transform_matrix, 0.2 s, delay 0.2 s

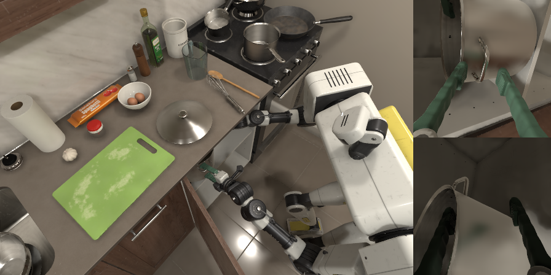R 660 -469 505, 91 -11 -39, -35 -70 -63, 92. L 618 -217 525, 56 -69 -46, -29 36 -89, 50. Camera 589 347 1622, 1 -57 -82, -100 6 -5
right matrix: 0.209 -0.350 0.913 0.660 -0.709 -0.697 -0.105 -0.469 0.673 -0.626 -0.394 0.505; gripper: 0.092
left matrix: -0.779 -0.289 0.557 0.618 -0.628 0.361 -0.690 -0.217 -0.002 -0.887 -0.463 0.525; gripper: 0.050

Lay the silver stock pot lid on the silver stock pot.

right matrix: 0.209 -0.361 0.909 0.660 -0.679 -0.722 -0.131 -0.468 0.703 -0.590 -0.396 0.511
left matrix: -0.779 -0.289 0.557 0.611 -0.627 0.361 -0.690 -0.208 -0.002 -0.887 -0.463 0.531
